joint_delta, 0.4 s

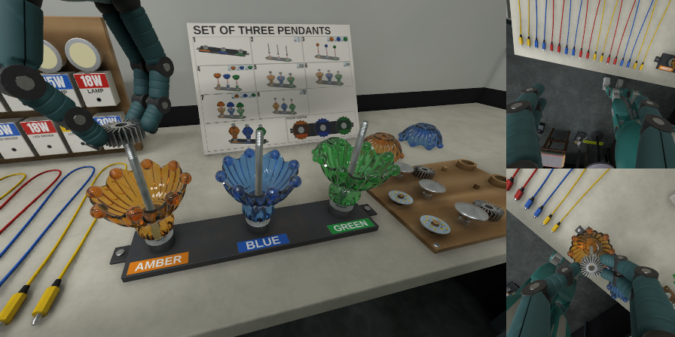R joints 110 33 -83 98 101 -81 133, 403 31 177, 0 0 -100, 68 -73 0, 26, tips 0 -22 145, 12 21 146, -12 21 146. L joints 10 125 10 117 -55 82 -55, 335 372 292, 0 0 -100, 7 -100 0, 126, tips 0 75 145, 12 -74 147, -12 -74 147. Torso joints 471. Base. Head -18 32. Camera 193 -27 243, 80 -26 -53, -31 -95 0

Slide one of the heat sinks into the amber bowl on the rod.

R495495480502490521503485t500508498i500495499m500494498 L503499499500499502501500 B500500500
